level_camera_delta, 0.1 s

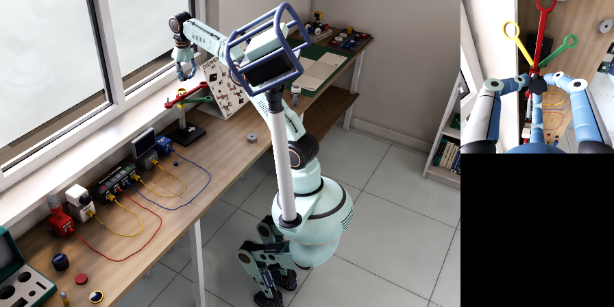R -206 983 1752, -2 100 3, 53 4 -85, 25, tips 0 -21 145, 18 10 145, -18 10 146. Base. Camera 1309, 0 63 78, 100 0 0

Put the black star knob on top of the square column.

R500500500500500500485t499522488i469486480m532482475 B501511500
